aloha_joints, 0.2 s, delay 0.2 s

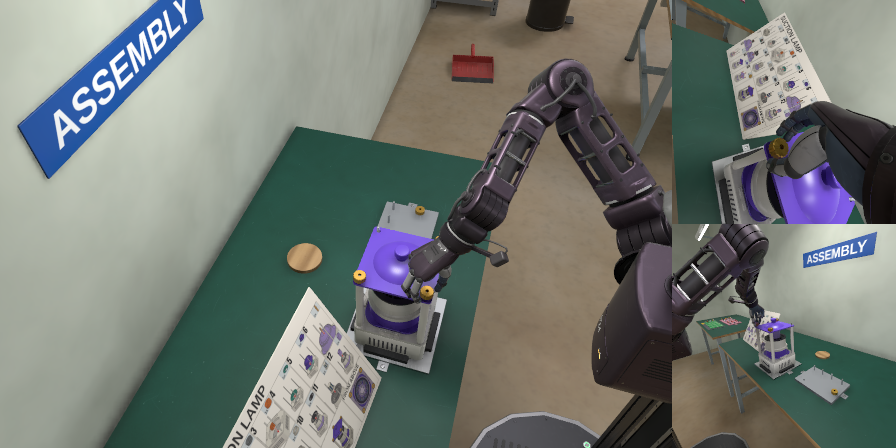R joints 133 32 -124 125 83 -39 59, 430 -9 256, 0 -1 -100, 77 64 -1, 32, tips 12 17 104, 21 61 105, 6 62 106, -9 34 53, -18 33 49. Torso joints 647. Base. Camera 371 609 1124, 24 -62 -74, -95 -32 -3
[2.328, 0.556, -2.170, 2.187, 1.443, -0.688, 1.022, 0.40, 0.012, 0.017, 0.104, 0.021, 0.061, 0.105, 0.006, 0.062, 0.106, -0.009, 0.034, 0.053, -0.018, 0.033, 0.049, 0.647, 0.000, 0.000, 0.000]

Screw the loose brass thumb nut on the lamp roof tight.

[1.922, 0.693, -1.753, 1.935, 2.007, -0.898, -0.290, 0.36, 0.012, 0.020, 0.104, 0.020, 0.059, 0.105, 0.006, 0.059, 0.105, -0.008, 0.034, 0.055, -0.018, 0.033, 0.050, 0.647, 0.000, 0.000, 0.000]
